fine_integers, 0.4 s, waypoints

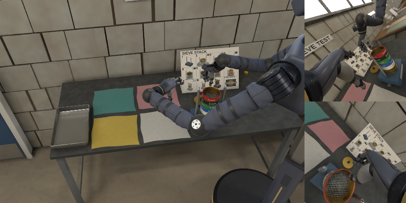R 504 -43 271, -9 8 -99, 88 -45 -12, 34, tips 15 22 124, 21 71 126, 4 71 126, -13 72 122, -27 74 110. L 552 206 331, 2 -58 -82, -3 82 -58, 96, tips 15 12 123, 21 -106 124, 4 -106 125, -13 -107 122, -28 -104 102. Base. Camera -143 1088 1324, 51 -51 -69, -73 -69 -3
50392,-4304,27140,-25833,-15774,599,3397,1488,2235,12393,2128,7125,12590,415,7139,12562,-1281,7208,12201,-2732,7392,10967,55243,20573,33125,-509,29842,-9450,9600,1505,1198,12309,2108,-10566,12423,398,-10620,12530,-1253,-10690,12154,-2812,-10438,10222,0,0,0

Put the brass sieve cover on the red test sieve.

54004,-7838,27143,-22170,-21652,159,3360,1484,2247,12394,2132,7118,12592,417,7130,12566,-1287,7228,12205,-2729,7414,10967,55230,20511,33135,-508,29846,-9442,9600,1503,1196,12309,2111,-10564,12424,397,-10617,12531,-1256,-10692,12153,-2813,-10436,10223,3,-5,-1
